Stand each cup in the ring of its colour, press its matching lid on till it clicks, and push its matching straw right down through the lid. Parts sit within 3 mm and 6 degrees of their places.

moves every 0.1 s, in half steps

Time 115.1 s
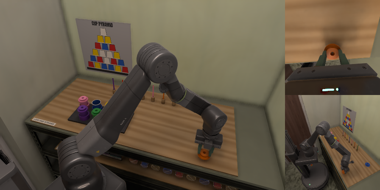C537 R569698395500600500595500469039e506571385

R418460538
R406474543
R405484544
R402488544
R402488544
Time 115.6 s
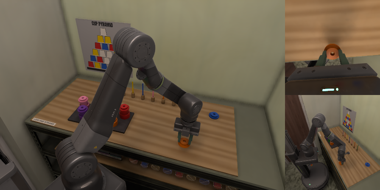C537 R544691407500600500595500469039e489560389

R402488544
R402488544
R403488546
R402490544
R402490544
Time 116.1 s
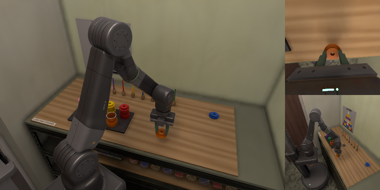C537 R518688420500600500595500469039e472554392

R403488543
R405488544
R403490546
R403490546
R405490544
